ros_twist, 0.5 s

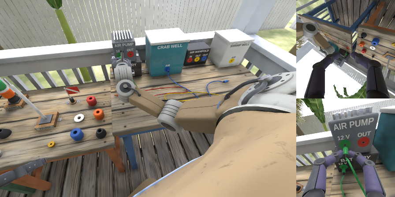R 655 -373 986, 84 -47 -27, -52 -83 -19, 9, tips 0 -13 145, 0 12 146. L 314 83 1056, 26 -73 -63, 48 66 -57, 27, tips 0 22 146, 0 -21 146. Base. Head -42 48. Camera 79 -52 1378, 49 -45 -74, -67 -74 0

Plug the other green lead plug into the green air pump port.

right_twist: {linear: {x: 0.040, y: -0.024, z: 0.000}, angular: {x: 0.00, y: 0.00, z: -0.02}}
right_gripper: {position: 0.000}
right_thumb: {thumb_x: 0.000, thumb_y: 0.004, thumb_z: -0.002}
right_index: {index_x: 0.000, index_y: -0.004, index_z: -0.003}
left_twist: {linear: {x: -0.001, y: 0.002, z: 0.000}, angular: {x: 0.00, y: 0.00, z: 0.00}}
left_gripper: {position: 0.027}
left_thumb: {thumb_x: 0.000, thumb_y: 0.000, thumb_z: 0.000}
left_index: {index_x: 0.000, index_y: 0.000, index_z: 0.000}
cmd_vel: {linear: {x: 0.000, y: 0.000}, angular: {z: 0.000}}
head: {pan: 0.00, tilt: 0.00}
